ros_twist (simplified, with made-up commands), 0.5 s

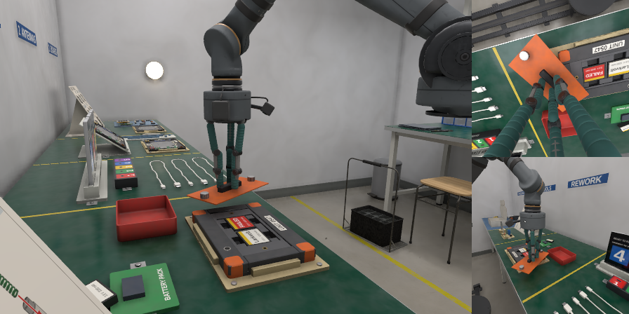R 604 -93 71, -1 0 -100, -91 42 1, 22. Base. Camera 398 581 286, 26 -94 -22, -96 -27 0

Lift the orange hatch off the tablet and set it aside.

twist: {linear: {x: 0.044, y: -0.082, z: -0.019}, angular: {x: 0.00, y: 0.00, z: -0.69}}
gripper: {position: 0.010}
cmd_vel: {linear: {x: 0.000, y: 0.000}, angular: {z: 0.000}}
